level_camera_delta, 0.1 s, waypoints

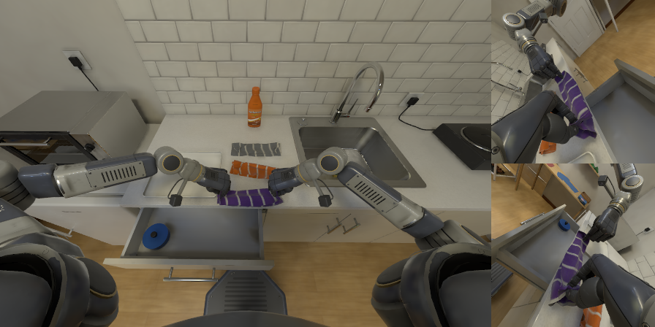R 112 543 286, -4 99 9, -100 -4 1, 0, tips 13 36 125, 17 50 125, 7 45 63, -10 43 56, -22 42 51. L -86 543 286, 4 99 10, -100 4 0, 0, tips 10 -39 124, 18 -49 125, 6 -45 63, -10 -43 56, -22 -42 51. Base. Head 0 52. Camera 1539, 0 78 62, 100 0 0

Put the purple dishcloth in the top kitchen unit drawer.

R481500488499500500500t504528488i505475487m500500500r500500500l501499500 L481500487498500500501t509472489i504525487m500500500r500500500l500500501 B500500500 E501499
